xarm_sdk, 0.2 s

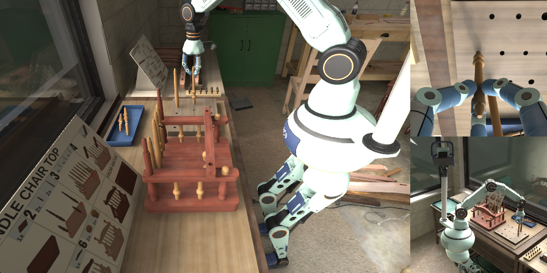R 452 -348 213, 0 0 -100, 50 87 0, 10, tips 0 -11 147, 11 7 147, -12 7 147. Base. Camera 439 707 633, -3 -79 -61, -100 3 1
arm.set_servo_cartesian([452.4, -348.0, 212.8, 180.0, 0.1, 150.0])
arm.set_gripper_position(57)
arm.move_thumb(0.0, -11.4, 146.9)
arm.move_index(10.8, 6.5, 147.2)
arm.move_middle(-12.4, 7.1, 146.9)
base.move(0.0, 0.0, 0.0)

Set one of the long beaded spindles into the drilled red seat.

arm.set_servo_cartesian([452.4, -348.0, 214.8, 180.0, 0.1, 150.0])
arm.set_gripper_position(0)
arm.move_thumb(0.0, -2.4, 141.9)
arm.move_index(-1.2, -0.5, 140.2)
arm.move_middle(-0.4, 0.1, 139.9)
base.move(0.1, 0.0, 0.0)
